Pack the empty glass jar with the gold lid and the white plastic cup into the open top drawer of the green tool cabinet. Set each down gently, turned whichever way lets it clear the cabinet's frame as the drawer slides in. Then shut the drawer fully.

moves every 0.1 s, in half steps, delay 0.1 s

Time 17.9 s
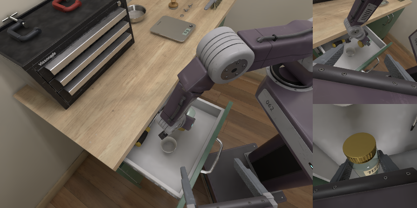C558 R523678341530583547416500554065e532566318 L524603270492562578599497513110e578522234

hold
hold
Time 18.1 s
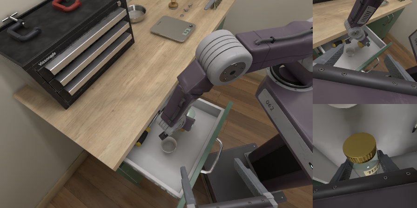C558 R523679341530583547416500554065e532566318 L524603270492562578599497513110e578522234

R502510500
R502524500
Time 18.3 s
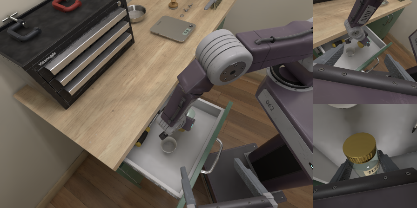C558 R523679341530583547416500554065e532566318 L524603270492562578599497513110e578522233

R500526500
R500520500500500500500
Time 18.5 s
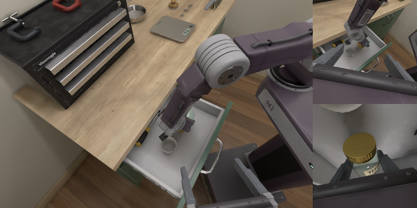C558 R523683341530583547416500554065e531569318 L524603270492562578599497513110e578522234

R502514500
R502508500
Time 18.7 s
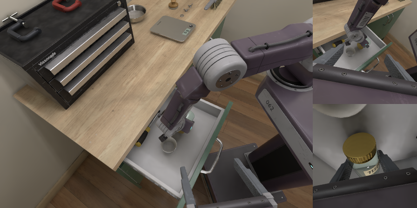C558 R523685341531583547416500554065e531572318 L524603270492562578599497513110e578522234

R502502500
hold
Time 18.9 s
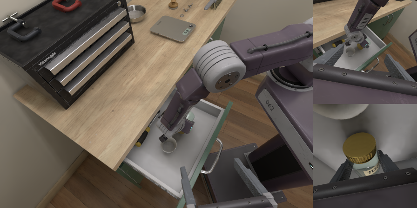C558 R523686341531583547416500554065e531573317 L524603270492562578599497513110e578522234

hold
hold
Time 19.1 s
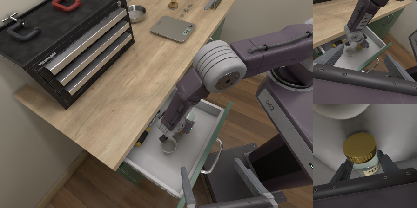C558 R523686341530583547416500554065e531573317 L524603270492562578599497513110e578522234

R502500500500500500525
R502498500
hold
